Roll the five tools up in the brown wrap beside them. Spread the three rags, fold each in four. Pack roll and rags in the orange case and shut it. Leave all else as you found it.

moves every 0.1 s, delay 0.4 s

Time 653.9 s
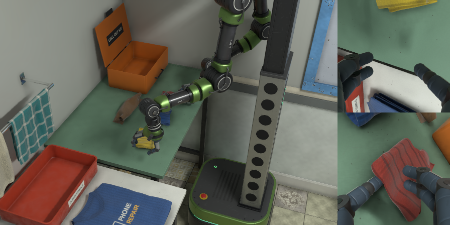C538 R525840731426567509458445572030t500476646i512522647m488523647e630754769 L476826612457589516584546469059t500538645i512463647m488462647e560757651

R508489504501499491500t500496500i500503500m500504500
R507489506502498491500i500502500
R506489508503497490500t500498500i500503500m500503500
R505489510504496490500t500498500i500503500
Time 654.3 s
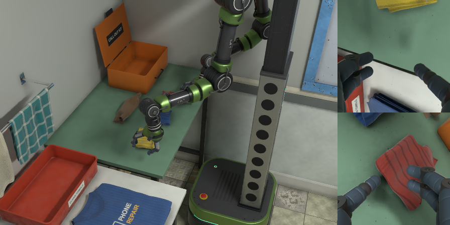C538 R529837730434574507454452575039t500471646i512528647m488528647e632754769 L476826612457589516584546469059t500538645i512463647m488462647e560757651

R504489511504495490500m500502500
R504490511505495491500t500498500i500502500m500502500
R503492510505495492500
R503493508504496494500
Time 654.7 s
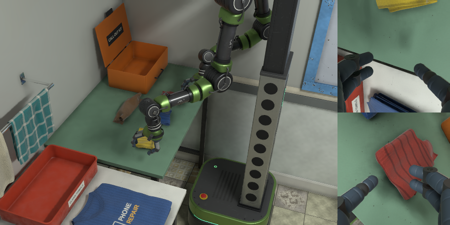C538 R532833733444582507445457572046t500468646i512531647m488531647e632754767 L476826612457589516584546469059t500538645i512463647m488462647e560757651

hold
hold
R501499501
hold
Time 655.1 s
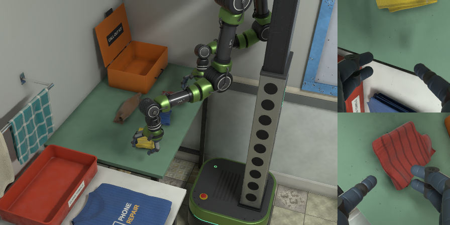C538 R533830736451587508437459566049t500466646i512533647m488533647e630754765 L476826612457589516584546469059t500538645i512463647m488462647e560757651

hold
R499500500499503498500
R498500501497506497500
R496499501494511494500
R495499502492515493500t500499500
R493499502492517492500
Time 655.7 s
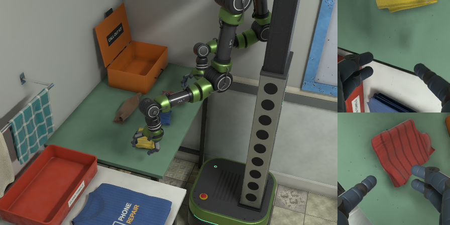C538 R533830737453588508436459565050t500466646i512533647m488533647e630755765 L476826612457589516584546469059t500538645i512463647m488462647e560757651

R493499502491517492500
R493499502491517491500
R493499502491517491500i500501500m500501500
R493499502492517492500
